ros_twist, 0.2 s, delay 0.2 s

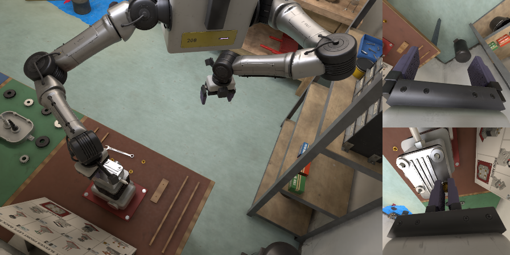R 449 -450 248, 0 0 -100, 74 -67 0, 10. L 250 11 319, 0 0 -100, 0 100 0, 94. Base. Camera 877 -327 1164, -50 21 -84, 22 97 12

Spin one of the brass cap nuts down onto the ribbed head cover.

right_twist: {linear: {x: 0.000, y: 0.000, z: 0.003}, angular: {x: 0.00, y: 0.00, z: -0.02}}
right_gripper: {position: 0.017}
left_twist: {linear: {x: 0.000, y: 0.000, z: 0.000}, angular: {x: 0.00, y: 0.00, z: 0.00}}
left_gripper: {position: 0.094}
cmd_vel: {linear: {x: 0.000, y: 0.000}, angular: {z: 0.00}}
